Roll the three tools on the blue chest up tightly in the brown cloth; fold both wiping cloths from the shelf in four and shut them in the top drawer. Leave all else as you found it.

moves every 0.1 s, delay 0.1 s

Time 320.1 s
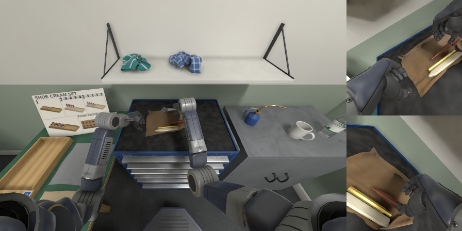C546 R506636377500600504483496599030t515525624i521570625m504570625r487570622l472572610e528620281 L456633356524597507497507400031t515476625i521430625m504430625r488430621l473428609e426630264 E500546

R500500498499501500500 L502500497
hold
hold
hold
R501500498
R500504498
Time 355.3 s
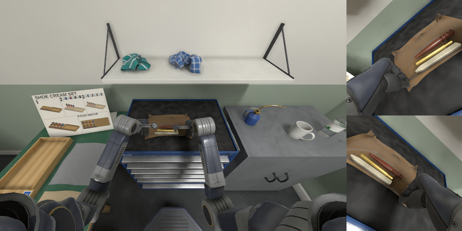C546 R522638346495600497495503600000t515542625i517553626m505543623r487547622l472549609e540633262 L463639349505600496497496400000t514460626i519447626m503450626r488453622l472451609e428629267 E500546

R501494506498500499500 L500495505497500500500
R501495507497500500500 L500495505498500500500
R501496506497500500500 L500496505498500500500
R501496506497500500500 L500496504497500500500
R500496507497500500500 L500497504497500500500
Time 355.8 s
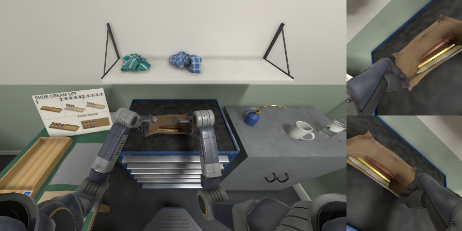C546 R522636350495600491495508599000t515542625i517553626m505543623r487547622l472549609e536630269 L463637352505599491497491400000t514460626i519447626m503451626r488453622l472451609e426625274 E500546

R501496507497500500500 L500498505498500500500
R501497507498500500500 L500498505498500500500
R501498507498501500500 L501498504498500500500
Li501516494
L501499500
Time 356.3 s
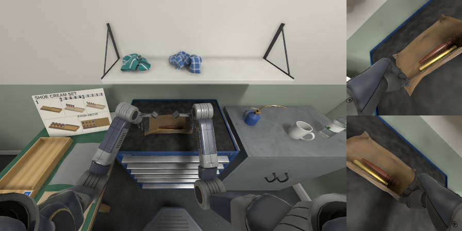C546 R523635354495599486495514599000t515542625i517553626m505543623r487547622l472549609e535627274 L463636355505599486497487401000t515456625i519448626m503450627r488453622l472451609e426623278 E500546

hold
Lm501506497
R500499499 Lt503479491
hold
hold
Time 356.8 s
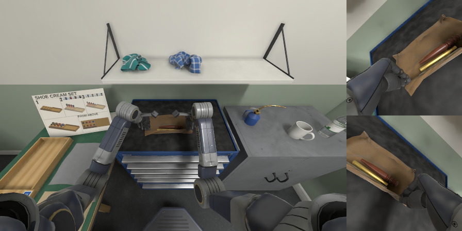C546 R522635354495599486495513599000t515542625i517553626m505543623r487547622l472549609e535627274 L463636355505599487497487401000t515451624i525451625m504453625r488453622l472451609e426623278 E500546

hold
hold
hold
hold
Lt500506500i496499500m500497500r500496500l500496500
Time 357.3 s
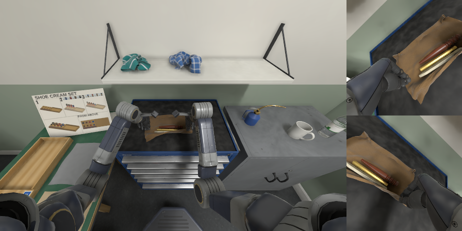C546 R522635354495599486495513599000t515542625i517553626m505543623r487547622l472549609e535627274 L463636355505599487497487401000t515451624i525451625m504453625r488453622l472451609e426623278 E500546

hold
hold
Lt501500500i498503499
Lt501500500i500503499
Lt501501500i500502499
Lm500498501
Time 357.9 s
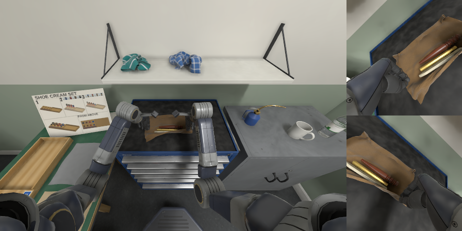C546 R522635354495599486495513599000t515542625i517553626m505543623r487547622l472549609e535627274 L463636355505599487497487401000t514454623i522448626m504451625r488449622l472447609e426623278 E500546

Lt500502500
Lt500501500m499498501
hold
L500499498t500501500i500502500
L501497495505500499500t500507500i501496501m499493501r500494501l499495501
L503494492511500497500t500520502i501484502m499481502r500489500l499488501
L506494490514500496500t500529501i500478500m499472503r500479501l501481501
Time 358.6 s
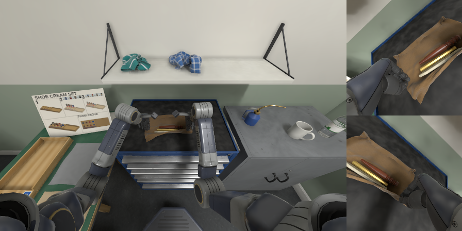C546 R522635354495599486495514599000t515542625i517553626m505543623r487547622l472549609e535627274 L464635353507600495496495400001t514461623i523446627m502444626r488444622l471442610e426626273 E500546

L507496490514500496500t500524501i500477501m500484500r500484500l500484500
L509498490514500496500i499485499m501489499r500491499l499486499
L512500490514501497500i499493498r500492499l501492499
L514501490514501497500t501501500m501497499l501495499
L516502491514501497500i499500498
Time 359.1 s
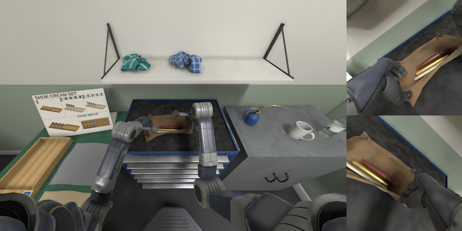C546 R522635354495599486495513599000t515542625i517553626m505543623r487547622l472549609e535627274 L469634350514597522496522403046t514484624i522423626m503423626r487425622l472422609e436635253 E500546

L515503492514501497500t501499500
L513504492514500497500m501500500
L511510494509500498500i500501500
L508518497503500499500
L504515501
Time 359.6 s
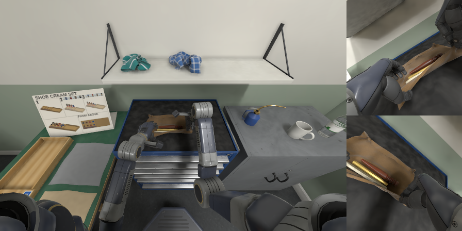C546 R522635355495599486495513599000t515542625i517553626m505543623r487547622l472549609e534627275 L476639348519590539497540409045t514483624i521424625m504423626r487423622l472421609e450637235 E500546

L501508504
L500503506
L501500507
L500499508
L499499508
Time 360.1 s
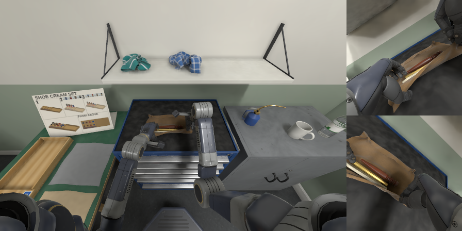C546 R522635354495599486495513599000t515542625i517553626m505543623r487547622l472549609e535627274 L476641352519590539497540409045t514483624i521424625m504423626r487423622l472421609e447637238 E500546

L499499505
L500499501
hold
L500499498501500500500
hold
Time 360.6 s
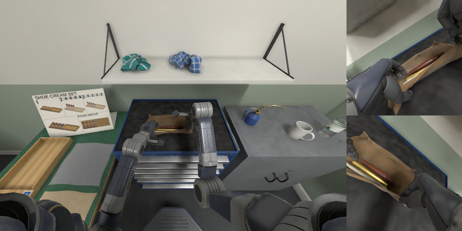C546 R522635354495599486495513599000t515542625i517553626m505543623r487547622l472549609e535627274 L476641353519590539497541409045t514483624i521424625m504423626r487423622l472421609e446637240 E500546

L500500499
L501500500
L504500501
L506499502
L507499504
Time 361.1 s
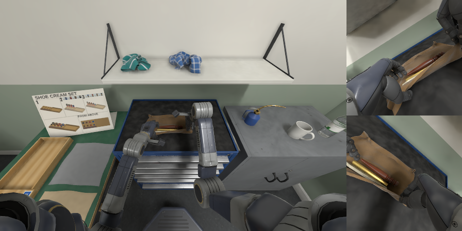C546 R522635354495599486495513599000t515542625i517553626m505543623r487547622l472549609e535627274 L477641354519590540497541409045t514483624i521424625m504423626r487423622l472421609e445637241 E500546

L506499506
L502496505e488499512
L499494502
L494493500
L491494498
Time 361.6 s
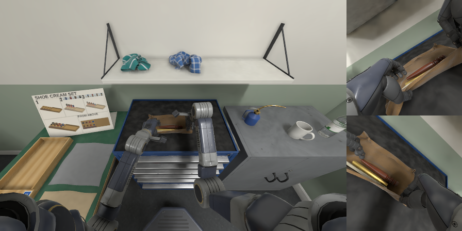C546 R522635354495599486495513599000t515542625i517553626m505543623r487547622l472549609e535627274 L478639356519590540497541409045t515483624i521424625m504423626r487423622l472421609e441636245 E500546

L489496497
L488498497
L488500498
L488500497
L488499497
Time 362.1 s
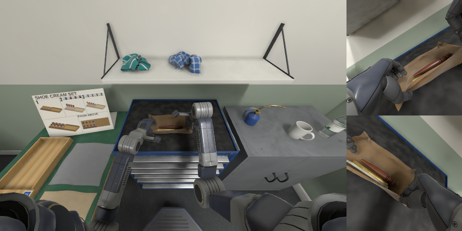C546 R522635354495599486495513599000t515542625i517553626m505543623r487547622l472549609e535627274 L471639355519590540497541409045t515483624i521424625m504423626r487423622l472421609e443637243 E500546

L490499498
L494500498
hold
L500499499
hold
hold
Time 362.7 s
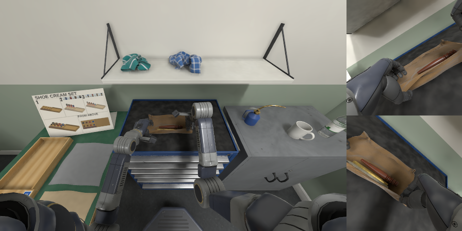C546 R522635354495599486495513599000t515542625i517553626m505543623r487547622l472549609e535627274 L468639355519590540497541409045t515483624i521424625m504423626r487423622l472421609e443637242 E500546

R500500500499500500500 L500499502497500501500
R500500502 L499497506494499502500
R501500503499500500500 L499497507493499502500
R501500503498500500500 L499497507493499502500
R501500503 L499496507493500502500
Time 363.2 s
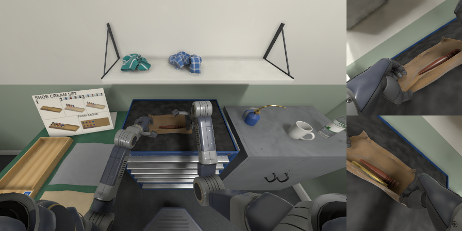C546 R522635356495599484495516599000t515542625i517553626m505543623r487547622l472549609e534625276 L467638358516594531497531405045t515483624i521424625m504423626r487423622l472421609e435635252 E500546

R501500503499500500500 L500496506493500502500
R501500502 L500496505493500502500
R500500502499500500500 L500496505493500502500
R500500502 L500497506493499502500
R501500502499500500500 L501497505493499502500
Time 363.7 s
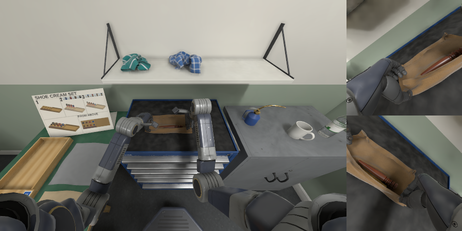C546 R522635358495598482495518598000t515542625i517553626m505543623r487547622l472549609e534624278 L467637361512598517497518402045t515483624i521424625m504423626r487423622l472421609e428630266 E500546

R501500501 L501497502
hold
L500499499
hold
hold
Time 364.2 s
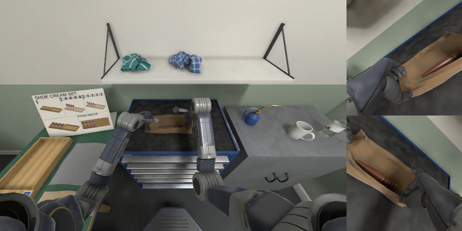C546 R522636358495598481495519598000t515542625i517553626m505543623r487547622l472549609e534624279 L467636362511598514497514401045t515483624i521424625m504423626r487423622l472421609e427628269 E500546

R500500501499500500500 L501502505500500504500
R500501503 L502506510500499507500e496492514
R501501504499500500500 L502509512500499505500
R501501503498500500500 L500510511
R501501503 L500510507
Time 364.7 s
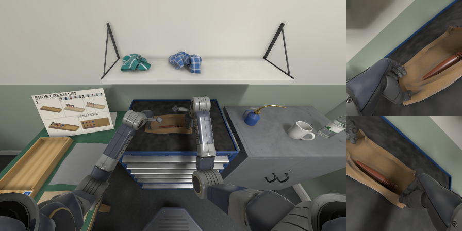C546 R522636360496598479495521598000t515542625i517553626m505543623r487547622l472549609e533622280 L467640367504599513497513401045t515483624i521424625m504423626r487423622l472421609e426626273 E500546

R501501503499500500500 L500509503
R501501502499500500500 L501506501
R500501502 L500503501
R500501503499500500500 L500501502
R501502503 L500500504
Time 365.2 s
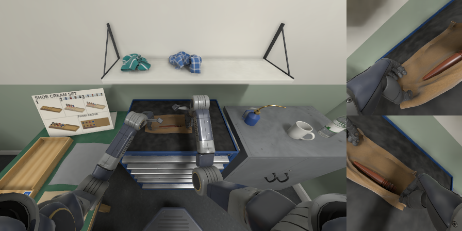C546 R522637362496597477495523597000t515542625i517553626m505543623r487547622l472549609e533621283 L466643369504599514497514401045t515483624i521424625m504423626r487423622l472421609e426626274 E500546

R501502503 L501499506
R500502502499500500500 L501499507
R500502502 L501499507
R501501502 L500499507
R501501502499500500500 L500499506
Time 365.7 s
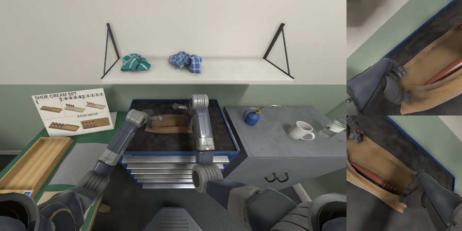C546 R522639364496597475495525597000t515542625i517553626m505543623r487547622l472549609e533620284 L466643374504599513497514401045t515483624i521424625m504423626r487423622l472421609e426624277 E500546

R501502502 L501499505
R501501501
hold
hold
L502489494503500499500
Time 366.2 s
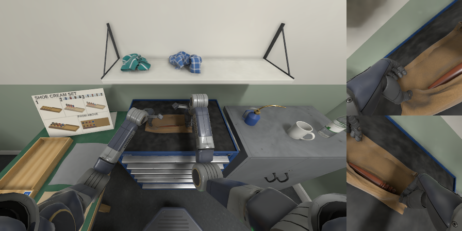C546 R522639365496597474495526597000t515542625i517553626m505543623r487547622l472549609e533619285 L467643375504599514497514401045t515483624i521424625m504423626r487423622l472421609e426623278 E500546

L506480489506501498500
L511481485508501497500
L515485482508501497500
L518488481508500498500
L521492482508500498500
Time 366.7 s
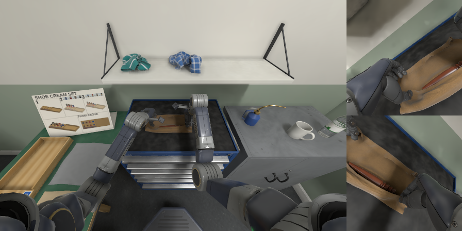C546 R522639365496597474495526597000t515542625i517553626m505543623r487547622l472549609e533620285 L473634368509596527497528404045t515483624i521424625m504423626r487423622l472421609e429628270 E500546

L523495484508501498500
L523497485507501498500e508507486
L524501487504500499500
L522506491
L515508495
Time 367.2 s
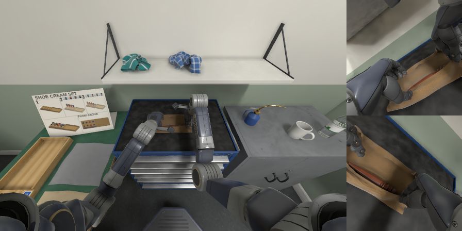C546 R522639365496597474495526597000t515542625i517553626m505543623r487547622l472549609e533619285 L486634361512592537497537407045t515483624i521424625m504423626r487423622l472421609e434632264 E500546

L506507498
L501505499
L500503500
hold
hold
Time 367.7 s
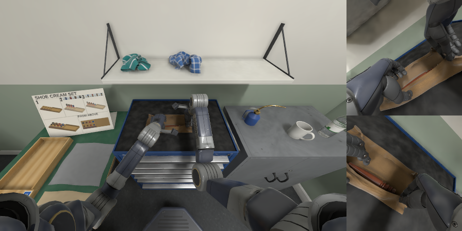C546 R522639365496597474495526597000t515542625i517553626m505543623r487547622l472549609e533619285 L487637361512592536497537407045t515483624i521424625m504423626r487423622l472421609e435632263 E500546

L500499499
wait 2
R500500501 L500500500
R501500502501500500500 L500501501
R502499502 L500501503
R502500502501500500500 L500500504
R501500503 L500500504
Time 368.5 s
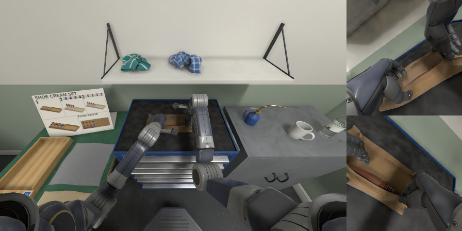C546 R523640366496597475495525597000t515542625i517553626m505543623r487547622l472549609e533619285 L487637363511592536497537407045t515483624i521424625m504423626r487423622l472421609e434632264 E500546

R501500503501500500500 L501499504
R501499503502500500500 L501499505
R501500502 L501500504
L500499502
L500499500501500500500t500499501
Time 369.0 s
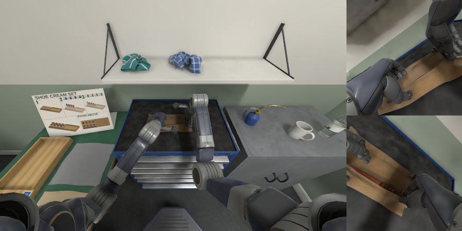C546 R523640368496597477495523597000t515542625i517553626m505543623r487547622l472549609e533619285 L487637365512592536497537407045t515483624i521424625m504423626r487423622l472421609e434631267 E500546

hold
hold
hold
hold
R501500501501500500500 L500499502
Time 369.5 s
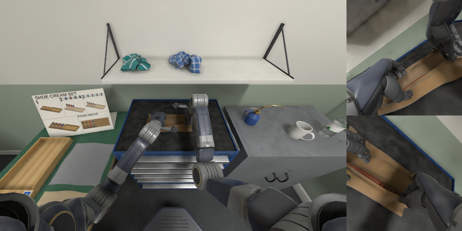C546 R523640368496597477495523597000t515542625i517553626m505543623r487547622l472549609e533619286 L487637366512592537497538407044t515483625i521424625m504423626r487423622l472421609e434631266 E500546

R501500504502500500500 L500499504
R501500505502500500500 L500499505t501499499
R501500504502500500500 L500499505
R501500504502500500500 L500499504
R501501504502500500500 L500499504
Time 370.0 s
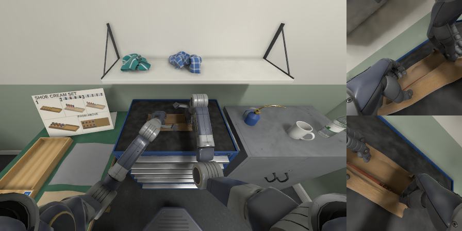C546 R523640371496598480495519598000t515542625i517553626m505543623r487547622l472549609e534619286 L487637368511592537497538407043t516482624i521424625m504423626r487423622l472421609e433630269 E500546

R501501504502500500500 L501500505t499500500
R501501504 L501500505
R501500502501500500500
R501499500 Lt499501500
hold
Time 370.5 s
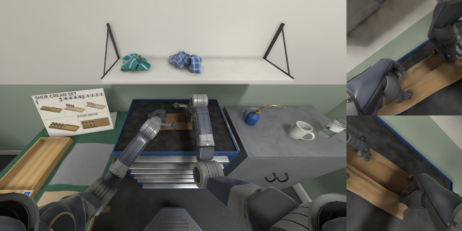C546 R524641373496598482495517598000t515542625i517553626m505543623r487547622l472549609e534619286 L487637371512592537497537407044t516482624i521424625m504423626r487423622l472421609e433629271 E500546

hold
Lt499500500
L500500500
hold
hold
hold
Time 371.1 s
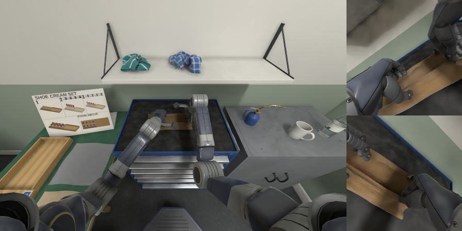C546 R524641373496598483495517598000t515542625i517553626m505543623r487547622l472549609e534619286 L487637371512592537497538407044t515483624i521424625m504423626r487423622l472421609e433629271 E500546

hold
hold
Lt499500501
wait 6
Lt499501499
hold
hold
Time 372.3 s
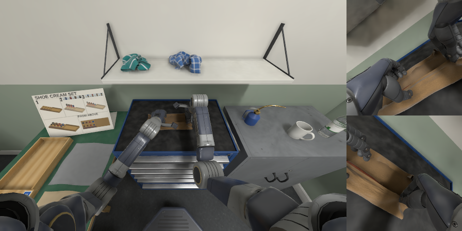C546 R524641373496598482495517598000t515542625i517553626m505543623r487547622l472549609e534619286 L487637371511592537497537407044t514483624i521424625m504423626r487423622l472421609e433629271 E500546

hold
hold
hold
hold
Lt501499500
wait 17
R500499500t502522491i503485494m500499499r500501500l500501501 L500498499
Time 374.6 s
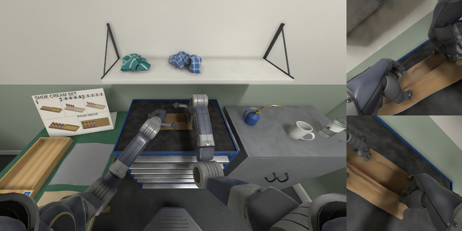C546 R524641373496598483495517598000t515542625i517553626m505543623r487547622l472549609e534619286 L487637371512592537497538407044t515483624i521424625m504423626r487423622l472421609e433629271 E500546

R500499501t501509495i503493497m499508501r500508501l498507501 L500496499t500500501
R501499501t500493499i503508500m499516502r500513501l499515501 L500495499
R501500501t498485500i501509499m499519504r500513500l500519500 L500495499
R500500501t498484500i501512499m500513501r501508499l501512500 L499495499
R500499501t499490500i501508499m500509500r500508499l501505499 L498495499
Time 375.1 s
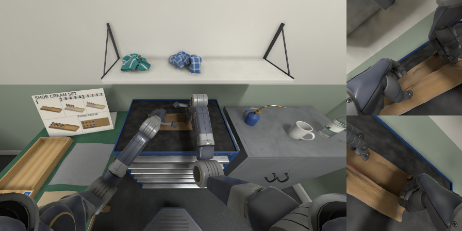C546 R524641374496598482495517598016t515531624i521563626m504561626r487561622l472567610e534618287 L487635371511592537497538407044t515483625i521424625m504423626r487423622l472421609e433629272 E500546

Rt500497500i500503500r500505500
Rm500503500 L500498499
Ri500499500
Rt500501500
L499499500t500494500i500504500m500505500r500504500l500504500
R501494500503499501500 L491496504499501500500i500505500m500506500r500505500l500505500
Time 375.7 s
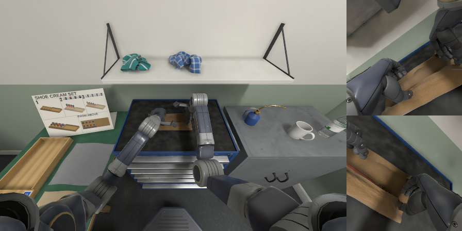C546 R524641374496598482495517598022t515528624i521565625m504565625r487566622l472568609e534618287 L486634371512592537497538407042t515482625i521425625m504424626r487424622l472422609e433628272 E500546

R501489501507499501500 L483494508497501501500t500493499i500505500r500505500l500505500e488492510
R501489502508499500500 L480494509496501501500t500494499i500505500m500506499r500505500l500505500
R501490503508499500500 L480495510496502501500i500505500m500505500r500505500l500505500
R501493505508499501500 L480497511496502501500t500492498i500504499m500502499r500504500
R501496506507498501500 L481498512496502501500t500499500i500502500m500502500
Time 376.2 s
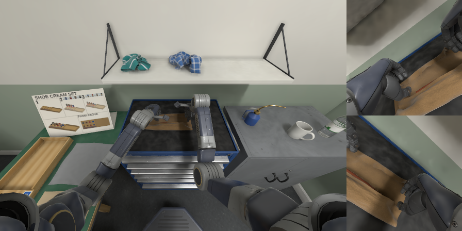C546 R524636377495600497493503600022t515528624i521565625m504565625r487566622l472568609e535620284 L476632377511595530494531405024t515472624i521433625m504433625r488432622l472430609e427624277 E500546

R501497509507498501500 L481499513496502501500t501492498i500505499m500503499r500501500
R501498511507498502500 L482500513496502501500t500503501i500500501m500501500
R501499513507498502500 L482502513495502501500t500494499i500503499m500502500
R501499515508497501500 L483503514495503501500t499505501i500498500m500499500
R500498517508497501500 L483504515495503502500
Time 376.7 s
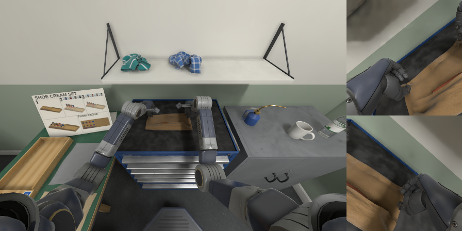C546 R524635385492599510488489599022t515528624i521565625m504565625r487566622l472568609e536621284 L465633384510597521489522403017t515468623i521436625m504435625r488433622l472431609e422618284 E500546

R501499517507498501500 L485505513496502501500t500505501i500498501m500499500
R501499510504499501500 L491503507498501500500
hold
L500498498500500501500
L501498498
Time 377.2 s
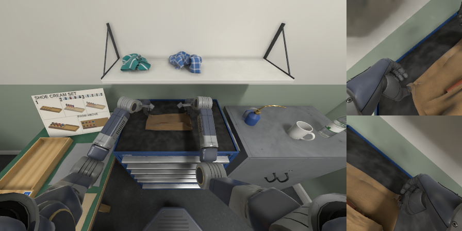C546 R524635390491598516486483598022t515528624i521565625m504565625r487566622l472568609e537620285 L461635388509598516486517402024t515473624i521434626m504434625r488433622l472431609e421615287 E500546

hold
hold
hold
L501500499
L501500499
hold
